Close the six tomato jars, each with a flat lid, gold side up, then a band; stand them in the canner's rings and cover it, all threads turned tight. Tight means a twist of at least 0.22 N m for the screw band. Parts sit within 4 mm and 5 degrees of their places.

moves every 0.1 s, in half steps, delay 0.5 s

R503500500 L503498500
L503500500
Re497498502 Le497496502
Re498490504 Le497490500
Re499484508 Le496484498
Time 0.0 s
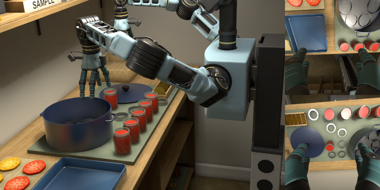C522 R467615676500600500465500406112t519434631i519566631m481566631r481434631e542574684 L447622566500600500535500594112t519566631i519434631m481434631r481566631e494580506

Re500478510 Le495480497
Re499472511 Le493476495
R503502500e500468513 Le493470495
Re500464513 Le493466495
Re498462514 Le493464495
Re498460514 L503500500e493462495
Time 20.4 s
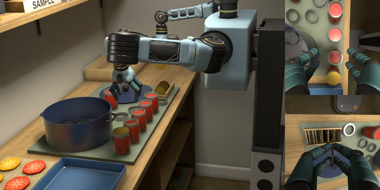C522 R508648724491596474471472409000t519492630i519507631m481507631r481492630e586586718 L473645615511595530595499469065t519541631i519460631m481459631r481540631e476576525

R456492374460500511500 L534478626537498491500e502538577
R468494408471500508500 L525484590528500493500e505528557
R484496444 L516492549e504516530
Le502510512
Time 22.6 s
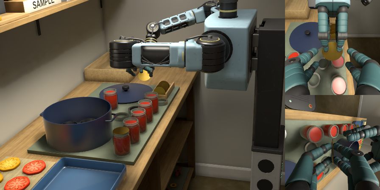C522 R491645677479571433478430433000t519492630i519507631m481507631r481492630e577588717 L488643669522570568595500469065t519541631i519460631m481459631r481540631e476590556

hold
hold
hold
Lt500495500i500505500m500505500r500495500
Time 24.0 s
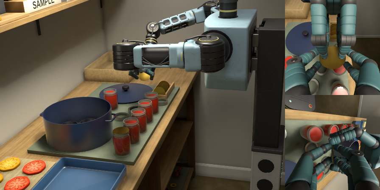C522 R491645677479571433478430433000t519492630i519507631m481507631r481492630e577588717 L489647674522570568595500469049t519533631i519467631m481467631r481534631e477592561

Lt500498500i500503499
Rt500504498i500494497m500494497r500506497 Lm500504499
Rt500499500i500499500m500501500r500501500
Rt500498500i500502500m500502500r500498500
Rt500496500i500504500m500504500r500496500
Rt500496500i500504500m500504500r500496500
Rt500497500
Ri500504500m500503500
Rt500499500r500498500
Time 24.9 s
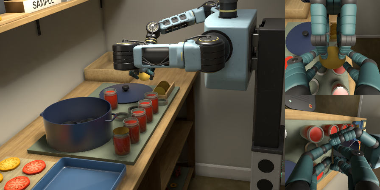C522 R491645677479571433478430433002t519490631i519508631m481509631r481491631e577588717 L489647674522570568595500469049t519533631i519467631m481467631r481533631e477592561

R506486511
R513464533m500501500
R526448569507500499500
R538448603518500496500
R548472625529500492500 L501500482497504502500
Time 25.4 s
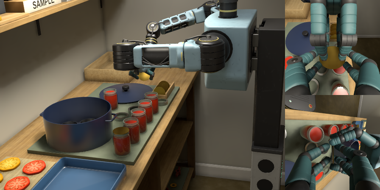C522 R491645677479571433478430433011t519487631i519514631m481513631r481487631e577588717 L489647674522570568595500469049t519533631i519467631m481467631r481533631e477592561

R553512634543500486500 L494504457488514504500
R554544636552500482500 L483508421479526509500
R556564635558500480500 L476514389468538515500e488486459
R557570636561500480500 L471516367464544519500e487476452
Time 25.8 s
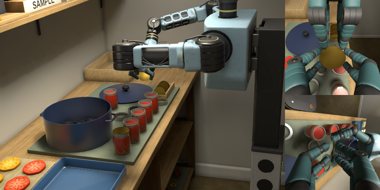C522 R494638687479573435478432430012t519486631i519515631m481514631r481486631e581587718 L489647674522570568595500469049t519533631i519467631m481467631r481533631e477592561

R558572635561500480500 L471516357460550524500e490470452
R554568626558500482500 L471516354460550527500e491472451
R546556606549500484500 L470518353461552528500e495468448
R532540576537500489500 L470520353462552530500e497464451
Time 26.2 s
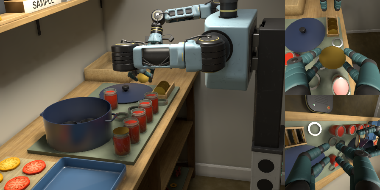C522 R503645712487590459473457414012t519486631i519515631m481514631r481486631e585586718 L486649661526579556590501456049t519533631i519467631m481467631r481533631e476592556

R521522542e496498498 L470520350465552533500
L472520352467550536500
L472518352469550538500
L477518365475546535500
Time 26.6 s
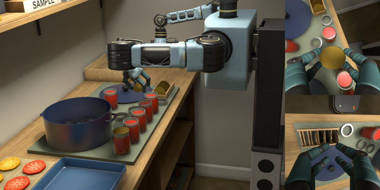C522 R511655731495599484470483406012t519486631i519515631m481514631r481486631e587587718 L482651641526590534576502435049t519533631i519467631m481467631r481533631e474587546

L482514387478538530500
L488510420486528521500
L492504455490516513500
L497502480
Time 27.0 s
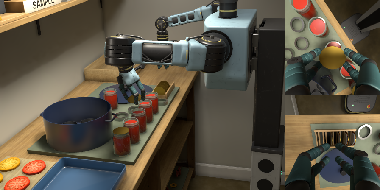C522 R514658737498600493470493405012t519486631i519515631m481514631r481486631e587587718 L476655617514598512555502416049t519533631i519467631m481467631r481533631e474581536

hold
hold
hold
hold
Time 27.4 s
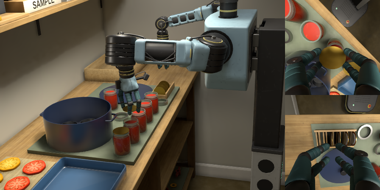C522 R514658737498600493470493405012t519486631i519515631m481514631r481486631e587587718 L474657602501600502538501408049t519533631i519467631m481467631r481533631e475578528

hold
hold
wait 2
R503532500496500501500 L502530496
R503566500494500502500 L502558496e495522517
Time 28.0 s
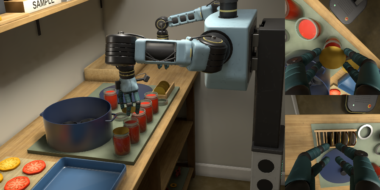C522 R514658737498600493470493405012t519486631i519515631m481514631r481486631e587587718 L473657601500600500537500407049t519533631i519467631m481467631r481533631e475578528

R502600499494500502500 L502568496
R499610493 L499556498
R501598492 L502534499
R501576489
R501544492e479506499
L502500496
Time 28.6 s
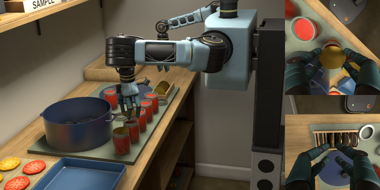C522 R514666737497600491470490405012t519486631i519515631m481514631r481486631e585589718 L473664601500600500538500407049t519533631i519467631m481467631r481533631e474581529

hold
hold
hold
Rt500504501i500494500m500495500r500504501 Lt500499500m500502500r500498500
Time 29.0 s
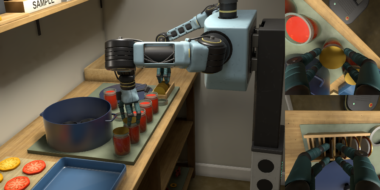C522 R513681736497599490470490405012t519486631i519515631m481514631r481486631e580592718 L473668601500600500537500407049t519533631i519467631m481467631r481533631e474583530

Li500501500m500501500r500499500
Rt500504500m500495500r500504500 Lt500501500i500499500m500499500r500501500
Rt500506500i500494500m500495500r500506500 Lt500503500i500497500m500497500r500503500
Rt500506500i500494500m500495500r500506500 Lt500506500i500495500m500495500r500506500
